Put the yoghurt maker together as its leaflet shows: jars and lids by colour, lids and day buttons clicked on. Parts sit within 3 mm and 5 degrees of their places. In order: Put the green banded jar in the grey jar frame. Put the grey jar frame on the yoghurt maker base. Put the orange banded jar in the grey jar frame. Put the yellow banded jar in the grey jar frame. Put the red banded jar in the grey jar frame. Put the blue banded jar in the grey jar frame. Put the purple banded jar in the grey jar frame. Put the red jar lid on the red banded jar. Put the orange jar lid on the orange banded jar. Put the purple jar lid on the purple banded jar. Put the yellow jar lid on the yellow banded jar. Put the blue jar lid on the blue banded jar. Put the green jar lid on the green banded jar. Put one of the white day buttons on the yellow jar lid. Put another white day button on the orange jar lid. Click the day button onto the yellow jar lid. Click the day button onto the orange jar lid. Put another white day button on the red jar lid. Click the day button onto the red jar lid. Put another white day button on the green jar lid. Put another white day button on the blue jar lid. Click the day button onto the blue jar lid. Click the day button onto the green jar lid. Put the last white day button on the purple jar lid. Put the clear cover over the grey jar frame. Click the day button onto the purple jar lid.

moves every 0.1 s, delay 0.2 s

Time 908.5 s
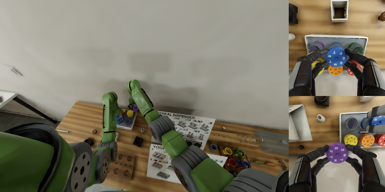C550 R484673360500600500402500521039t518474646i518529646m482529646r482474646e521611291 L444688347499600500402499519039t520526646i518471646m482471646r482526646e452647273

Ri505458480m505456478r505540481 Lt498470487i501543480m501542480r501459479
Ri505458480m505456478r505540481 Li501543480m501542480r501459479
Ri505458480m505456478r505540481 Li501543480m501542480r501459479
Ri505458480m505456478r505540481 Li501543480m501542480r501459480
Ri505458480m505456478r505540481 L502498498i501543480m501542480r501459480
R502499499i505458480m505456478r505540481 L503498499i501543480m501542480r501459479
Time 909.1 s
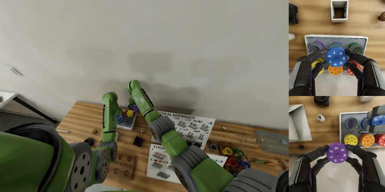C550 R484673360500600500402500521039t518474646i518529646m482529646r482474646e521611291 L444688347499600500402499519039t519526646i518471646m482471646r482526646e452647273

Ri505458480m505456478r505540481 Li501543480m501542480r501459479
Ri505458480m505456477r505540481 L501499499i501543480m501542480r501459479
Ri505458480m505456477r505540481 Li501543480m501542480r501459479
Ri505458480m505456478r505540481 Li501543480m501543480r501459479
Ri505458480m505456478r505540481 L500501499500500499500i502543480m502543480r501459479
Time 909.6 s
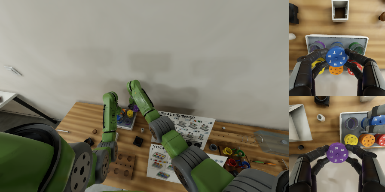C550 R484673360500600500402500521039t518474646i518529646m482529646r482474646e521611291 L445688347499600500402499519039t519526646i518471646m482471646r482526646e452647273

Ri505458480m505456478r505540481 L499506500i502543480m502542480r502459479
Ri505458480m505456477r505540481 L498512500i502543480m502542480r502459479
Rt499530486i505458480m505456477r505540481 L499516500i502543480m502542480r502459479
Ri505458480m505456477r505540481 L500517499i502543480m502543480r502459479
Ri505458480m505456478r505540481 L501513498i502543480m502543480r502459479
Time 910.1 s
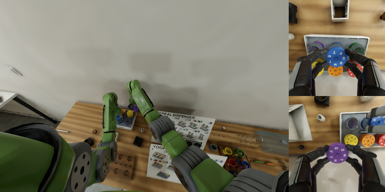C550 R484673360500600500402500521039t518474646i518529646m482529646r482474646e521611292 L444692348500600499402500519039t519526646i518471646m482471646r482526646e452647273

Ri505458481m505456478r505540481 L501510498i502543480m502543480r502459479
Ri505458480m505456477r505540481 L501508498i502543480m502542480r502459479
Ri505458480m505456477r505540481 L501508499i502543480m502542480r502459479
Ri505458480m505456477r505540481 L501508499i502543480m502543480r502459479
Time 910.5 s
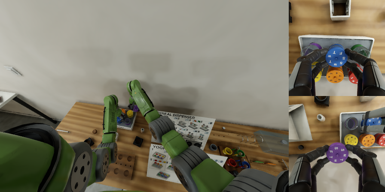C550 R484673360500600500402500521039t518474645i518529646m482529646r482474646e521611291 L444697348500600500402500519039t519526646i518471646m482471646r482526646e452648272

R501499499i505458480m505456477r505540481 L501509498i502543480m502543480r502459480
Ri505458480m504456477r505540481 L500511498i502543480m502543480r502459480
Ri505458480m504456477r505540481 L500511498
Ri505458480m504456477r505540481
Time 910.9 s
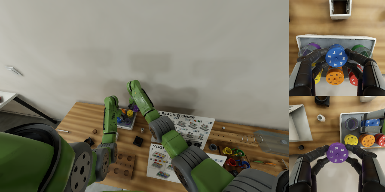C550 R484673360500600500402500521039t518474645i518529646m482529646r482474646e521611293 L444699349500600501402500519039t519526646i518471646m482471646r482526645e452648273

Ri505458480m504456477r505540481 L500508498
Ri505458480m504456477r505540481 L500503498
Ri505458480m504456477r505540481 L500500498
Ri504458480m504456477r505540481 L501497498
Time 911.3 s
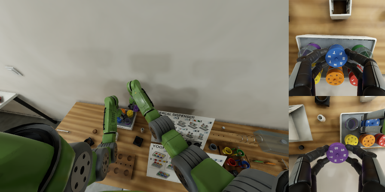C550 R484673361500600500402500521039t518474645i518529646m482529646r482474646e521611293 L444698349500600500402500519039t519526646i518471646m482471646r482526645e452648273

Ri504458480m504456477r505540481 L501495498
Ri504458481m504456478r504540482 L501495498
Ri504458481m504456478r504540482
Ri504458480m504456477r504540481
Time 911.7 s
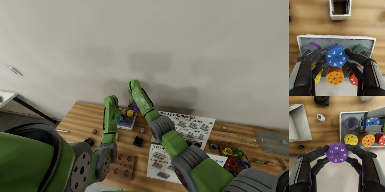C550 R484673360500600500402500521039t518474645i518529646m482529646r482474646e521611291 L444697348500600500402500519039t519526646i518471646m482471646r482526645e452648272

Ri504458480m504456478r504540481
Ri504458481m504456478r504540481
Ri504458481m504456478r504540481
Ri504458480m504456477r504540481
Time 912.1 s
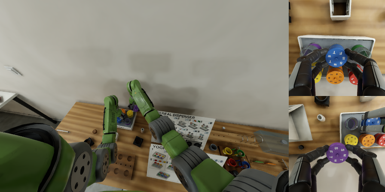C550 R484673360500600500402500521039t518474645i518529646m482529646r482474646e521611292 L444697348500600500402500519039t519526646i518471646m482471646r482526645e452648272

Ri504458480m504456477r504540481
Ri504458480m504456477r504540481
Ri504458481m504456478r504540481
Ri504458481m504456478r504540481 L501500499t500483495i500526492m500526492r500475492
Ri504458481m504456478r504540481 L501503499t500498500i500503500m500503500r500497500
Ri504458480m504456477r504540481 L500504499t500501500i500499500m500499500r500501500
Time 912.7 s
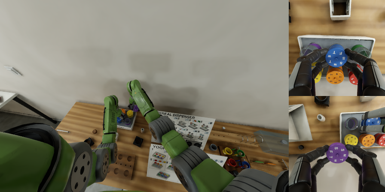C550 R484673360500600500402500521039t518474645i518529646m482529646r482474646e521611292 L444697348500600500402500519040t519526646i518471646m482471646r482526646e452648272

Ri504458480m504456477r504540481 Lt499501500i500499500m500499500
Ri504458480m504456477r504540481 Lt499502500i500499500m500499500r500501500
Ri504458481m504456478r504540481 L501501499t500502500i500499500m500499500r500502500
Ri504458481m504456478r504540481 Lt500507500i500495500m500495500r500507500
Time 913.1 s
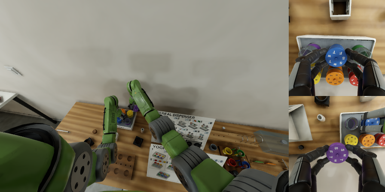C550 R484673360500600500402500521039t518474645i518529646m482529646r482474646e521611292 L444698348500600500402500519045t519528646i518468646m482468646r482529646e452648272

Ri504458480m504456477r504540481 Lt500508500i500495500m500494500r500508500
Ri504458480m504456477r504540481 Lt499506500m500496500r500506500
Ri504458480m504456477r504540481 Lt499502500i500499500m500499500
Rt500530487i504458481m504456478r504540481 L501497498i500501500r500500501
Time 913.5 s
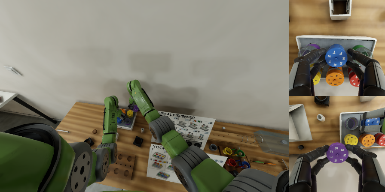C550 R484673360500600500402500521039t518474645i518529646m482529646r482474646e521611291 L444699348500600500402500519057t519536646i518463646m482463646r482536646e452648272

Ri504458481m504456478r504540481 L501494499
Ri504458480m504456477r504540481 L500489499
Ri504458481m504456478r504540481 L497484499500501500500
R498501497i504458481m504456478r504541481 L490481499
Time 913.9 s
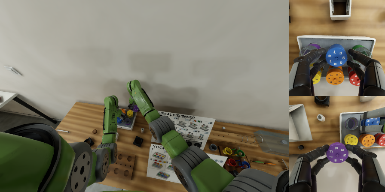C550 R484673360500600500402500521039t519474646i518529646m482528646r482474646e521611292 L444697348500600500402500519057t518536646i518464646m482464646r482536647e452648272

R493503493i504458481m504457478r504541481 L480482500500502500500
R487507488i504458481m504457478r504541481 L470484503500502500500
R481510484501499500500i504458481m504457478r504541481 L463487506500503500500
R475514480i504458481m504457478r504541481 L465490507
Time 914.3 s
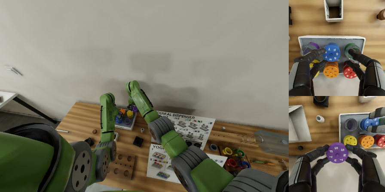C550 R481675358500600500402500521039t519474646i518529646m482528646r482474646e519612290 L436690348500600500402500521057t518536646i518464646m482464646r482536647e450646275

R472517478500499500500i504458481m504457478r504541481 L475494506
R476516480i504458481m504457478r504541481 L481496504500501501500
R487508488i504458481m504457478r504541481 L479496504500502501500
R495503494i504458481m504457478r504541481 L480496503
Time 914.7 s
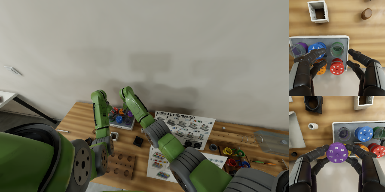C550 R470682350500600500402500520039t519474646i518529646m482528646r482474646e515615286 L425687351501600500403501524057t518536646i518464646m482464646r482536647e446644280

R496504494i504458481m504457478r504541481 L488497501
R492508491500499500500i504458481m504457478r504541481
R486512488i504458481m504457478r504541481 L501499499500500500500
R485512487i504458481m504457478r504541481
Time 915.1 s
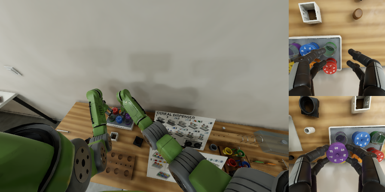C550 R467684347500600500402500520039t519474646i518529646m482528646r482474646e514616285 L419686352500600500403500525057t518536646i518464646m482464646r482536647e443643282

R491506492i504458481m504457478r504541481
Ri504458481m504457478r504541481
Ri504458481m504457478r504541481
Ri504458481m504457478r504541481
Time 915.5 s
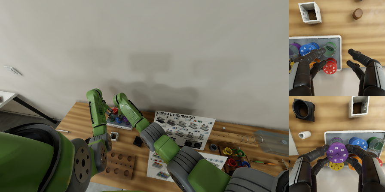C550 R463688344501600500402501519039t519474646i518529646m482528646r482474646e512616284 L419686352501600500403501525057t518536646i518464646m482464646r482536647e444643282

Ri504458481m504457478r504541481
Ri504458481m504457478r504541481
Ri504458481m504457478r504541481
Ri504458481m504457478r504541481
Ri504458481m504457478r504541481
Rt498530487i504458481m504457478r504541481
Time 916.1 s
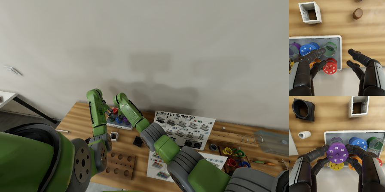C550 R463688344500600500402500519039t519474646i518529646m482528646r482474646e512616284 L419686352501600500403501525057t518536646i518464646m482464646r482536647e444643282

R502502499i504458481m504457478r504541481
R503507498i504458481m504457478r505541481
R503512498i505458481m504456478r505540481
R502517498i505458481m504456478r505540481
R501518499i505458481m504456478r505540481
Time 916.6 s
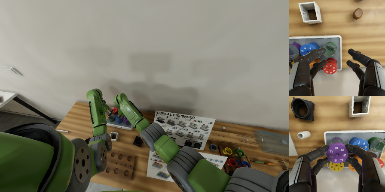C550 R464691344500600500402501519039t518474646i518529646m482528646r482474646e512617284 L419686352501600500403501525057t518536646i518464646m482464646r482536647e443643282

R501514499i505458481m504456478r505540481
R501510499501500501500i505458481m504456478r505540481
R501508498i505458481m504456478r505540481
R502509498i505458481m504456478r505540481
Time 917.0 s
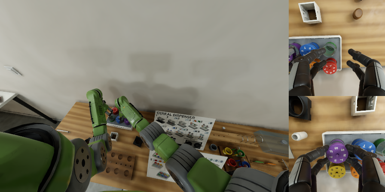C550 R464697344500600500402500519039t518474646i518529646m482528646r482474646e511617285 L419686352501600500403501525057t518536646i518464646m482464646r482536647e444643282

R501508498i505458481m504456478r505540481
R502509498i505458481m504457478r505540481 L500499499
R502511498i505458481m504457478r505540481
Ri505458481m504457478r505540481
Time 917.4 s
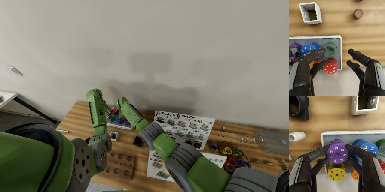C550 R463699345500600501402499519039t518474646i518529646m482528646r482474646e510617287 L418686353500600500403500525057t518536646i518464646m482464646r482536647e443643283

Rt500530487i500458480m500458480r500541479
R502508498
R502503498
R502499497
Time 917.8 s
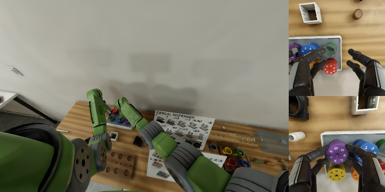C550 R463699346500600501402499519039t519474645i518528645m482528645r482474646e510616287 L418686353501600500403501525057t518536646i518464646m482464646r482536647e443643283

R502497498
R502495498
hold
R501496497
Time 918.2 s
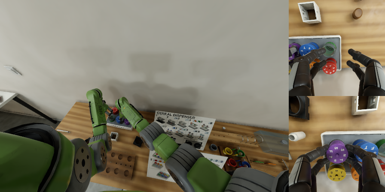C550 R464698344500600500402500519039t520474645i518529645m482528645r482474646e511617285 L419686352501600500403501525057t518536646i518464646m482464646r482536647e444643282

hold
R501498499
hold
hold
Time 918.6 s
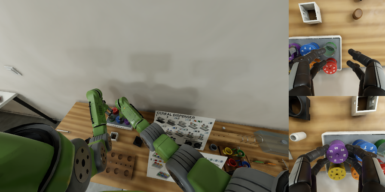C550 R464697344500600501402500519039t520474645i518529645m482528645r482474646e511618285 L419686353501600500403501525057t518536646i518464646m482464646r482536647e443643282

hold
hold
R501501498t499517494i500475492m500475492r500525491 Lt500503500i500497500m500497500r500503499
R501504498t500502500i500497500m500497500r500503500
Rt500499500i500501500m500501500r500499500 L501499498501500501500
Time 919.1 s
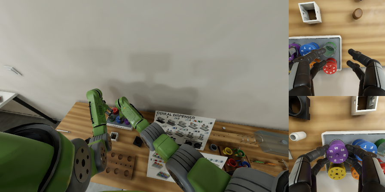C550 R464697344500600500402500519039t520474645i518529645m482528645r482474646e511618285 L419686352501600500403501525057t518536646i518464646m482464646r482536647e444643282

Rt500499500i500501500m500501500r500499500 Lr500502500
Rt500499500i500501500m500501500r500499500
Rt500498500i500501500m500502500r500499500
Rt499494500i500505500m500506500r500493500
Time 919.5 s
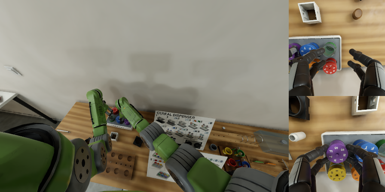C550 R464698344500600501402500519044t520471646i518531646m482531646r482471646e511617286 L419686352500600501403500525062t518539646i518461646m482461646r482539646e444643281

R501500499t499492500i500507500m500507500r500492500
Rm500505500r500494500
Rt499498501i500501501m500501501
R501494498
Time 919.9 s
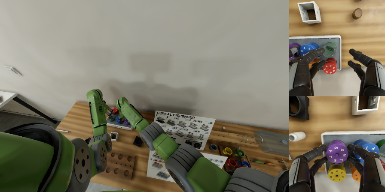C550 R464699344500600500402500519057t519464646i518537646m482537646r482464646e511617285 L419686352500600500403500525062t518539646i518461646m482461646r482539646e444643281

R502489498i500498500
R504482497500502500500i500499500
R507477496500504500500
R513470493500506500500
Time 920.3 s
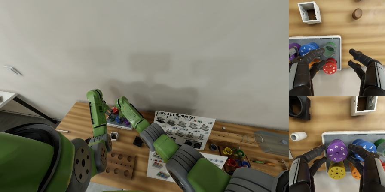C550 R464695344500600501402500520056t518464647i518536647m482536647r482464646e512618284 L419686352500600500403500525062t518539646i518461646m482461646r482539646e444643281

R519465490500508500500 L502498499
R526460487499510500500 L509496497500501500500
R531459485499511499500 L519493494
R534460483499511499500 L530490491500502500500
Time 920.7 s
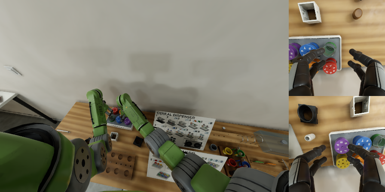C550 R471681341499600501405499531056t518464647i518536647m482536647r482464646e519622278 L420686352500600500403500526062t518539646i518461646m482461646r482539646e444643281

R536463481499511499500 L538488488
R537469481499511499500e520493484 L542487487500502500500e508502493
R537475482499510499500 L543486487500503500500e513502491
R540481482499510499500 L545485486500503500500
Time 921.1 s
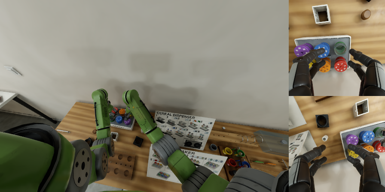C550 R485666334499600501411498545056t518464647i518536647m482536647r482464646e528623271 L434682348500600500404499528062t518539646i518461646m482461646r482539646e449645277

R545486480499511499500 L548484484499503499500
R550491479499511499500 L550483483499502499500
R552494480499511499500 L551482484500503500500
R553496482498512499500 L552482485500503500500
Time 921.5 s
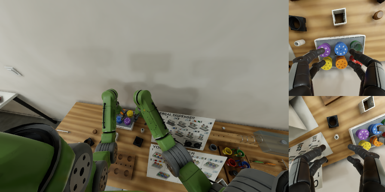C550 R500661327499600502417498556056t518464647i518536647m482536647r482464646e535622264 L451677343500600500405500531062t518539646i518461646m482461646r482539646e453643272

R553495484498512499500 L552483487500503499500
R553495486499511499500 L551484488500503499500
R553494486499511498500 L551484488500503499500
R553494487499512498500 L542486489
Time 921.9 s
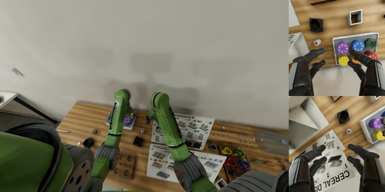C550 R524658320498600501429498570056t518464647i518536647m482536647r482464646e547622251 L474669337499600500407499536062t518539646i518461646m482461646r482539646e458635267

R553495487499512499500 L528489492500501499500
R544497489500509499500 L523490493500501499500
R530498492500506499500 L527488491500502499500
R525499494499505498500 L523490492
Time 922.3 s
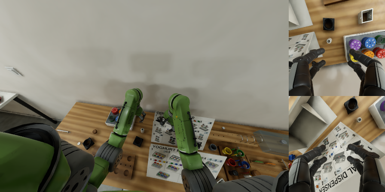C550 R544656316499600501441499580056t518464647i518536647m482536647r482464646e551621243 L488664334499600501407499538062t518539646i518461646m482461646r482539646e461630267

R530500493499507499500 L511495495
R526501494500506499500e502495494 Le500492499
R513500497 L500499499
R503500498
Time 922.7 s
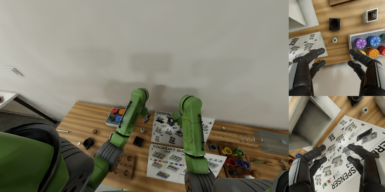C550 R555656313499600501447499585056t518464647i518536647m482536647r482464646e552619241 L494662332499600500408499539062t518539646i518461646m482461646r482539646e462627267

hold
hold
hold
R499499499
R498500500 L498500500
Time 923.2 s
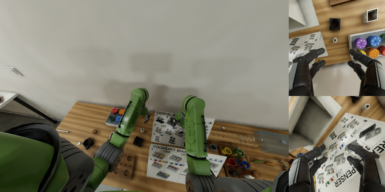C550 R557656313500600501448500585056t518464647i518536647m482536647r482464646e552619240 L495662332500600500408500539062t518539646i518461646m482461646r482539646e463627267

hold
L499500499
Le500495500
hold
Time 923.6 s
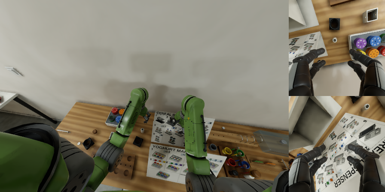C550 R556656314500600500448500585056t518464647i518536647m482536647r482464646e552619241 L494662332500600500408500539062t518539646i518461646m482461646r482539646e462627267

hold
B500497500
B499492500
B497486500
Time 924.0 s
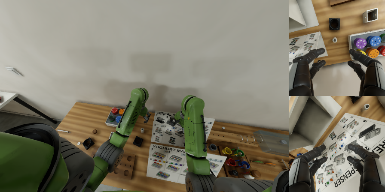C550 R556656314500600501448500585056t518464647i518536647m482536647r482464646e552619240 L494662332500600500408500539062t518539646i518461646m482461646r482539646e463626267

B496480500
B496474500
B495469500
B494464500
